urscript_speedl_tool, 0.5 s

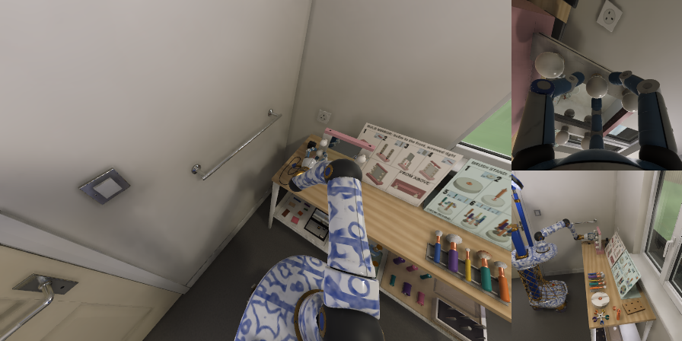R 343 654 668, 60 0 80, 1 -100 -1, 42, tips 0 -30 147, 25 14 146, -25 14 147. Base. Head 22 50. Camera 812, 0 77 64, 100 0 0

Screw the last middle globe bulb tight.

speedl(in_tool([-0.001, 0.000, 0.000, 0.01, 0.00, -2.23]), a=5)
rq_move(180)
set_thumb([0.000, 0.000, 0.000])
set_index([0.000, 0.000, 0.000])
set_middle([0.000, 0.000, 0.000])
set_base([0.000, 0.000, 0.000])
set_head([0.00, 0.00])
